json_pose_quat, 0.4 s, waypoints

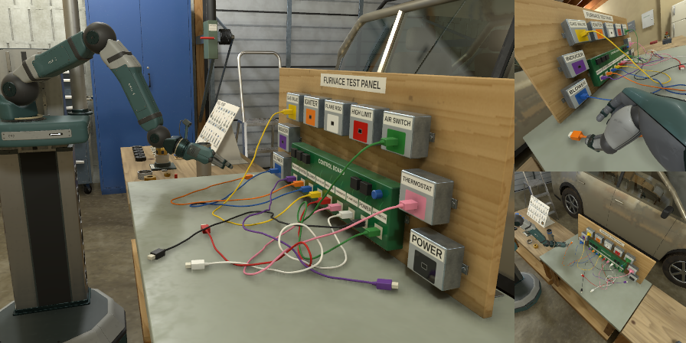R 348 634 58, -20 83 -52, 97 24 1, 18, tips 15 24 124, 15 70 125, 6 43 74. Base. Camera 1751 289 395, -92 30 -24, 31 95 0
{"arm": {"position": [0.348, 0.634, 0.058], "rotation": [0.386, -0.535, -0.687, -0.305], "gripper": 0.018, "thumb": [0.015, 0.024, 0.124], "index": [0.015, 0.070, 0.125], "middle": [0.006, 0.043, 0.074]}, "base": [0.000, 0.000, 0.000]}

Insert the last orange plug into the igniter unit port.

{"arm": {"position": [0.341, 0.698, 0.025], "rotation": [0.394, -0.521, -0.697, -0.297], "gripper": 0.019, "index": [0.015, 0.070, 0.126]}}
